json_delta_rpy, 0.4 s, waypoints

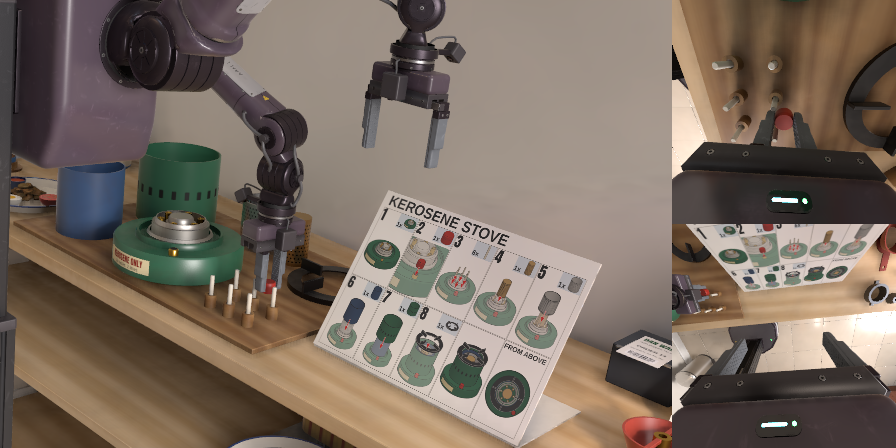R 391 -365 399, 0 0 -100, 0 -100 0, 110. L 460 -55 66, 0 0 -100, 100 -7 0, 26. Base. Camera -718 -1236 703, 72 63 -29, 68 -72 12

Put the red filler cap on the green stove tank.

{"right": {"position": {"x": -0.7, "y": 0.8, "z": 0.8}}, "left": {"position": {"x": -14.8, "y": 37.2, "z": 80.6}, "rotation": {"roll": 0.1, "pitch": -0.2, "yaw": -14.5}, "grip": 0.00}, "base": {"forward": 0.4, "left": -0.3, "turn_left": 0.0}}
